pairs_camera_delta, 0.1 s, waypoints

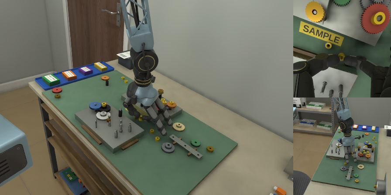R -22 83 895, -5 78 63, 88 33 -35, 7, tips 0 -17 158, 30 113 166, 0 13 160, -30 115 165. Camera 596, 10 -84 -54

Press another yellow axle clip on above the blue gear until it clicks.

position x=-33 y=-48 z=-23 rotation rx=+0.0 ry=+0.0 rz=-0.1 grip=-7 thumb thumb_x=+0 thumb_y=+7 thumb_z=-3 index index_x=+0 index_y=-10 index_z=+6 middle middle_x=+0 middle_y=-10 middle_z=-5 ring ring_x=+0 ring_y=-7 ring_z=+5
